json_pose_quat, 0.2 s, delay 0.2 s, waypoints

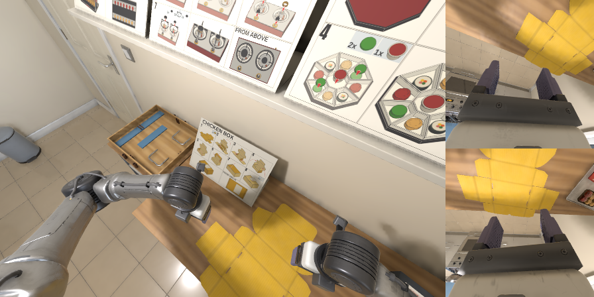R 334 -170 358, 0 0 -100, 0 -100 0, 70. L 333 170 358, 0 0 -100, 0 -100 0, 70. Base. Head 24 55. Camera 226 29 901, 53 23 -82, 40 -92 0
{"right": {"position": [0.334, -0.170, 0.358], "rotation": [0.001, -1.000, 0.000, 0.000], "gripper": 0.070}, "left": {"position": [0.333, 0.170, 0.358], "rotation": [0.000, -1.000, 0.000, 0.002], "gripper": 0.070}, "base": [0.000, 0.000, 0.000], "head": [0.412, 0.955]}

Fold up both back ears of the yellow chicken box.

{"right": {"position": [0.335, -0.170, 0.358], "rotation": [0.000, -1.000, 0.000, 0.000]}, "left": {"position": [0.335, 0.170, 0.359], "rotation": [0.000, -1.000, 0.000, 0.000]}, "base": [-0.001, -0.006, -0.076]}
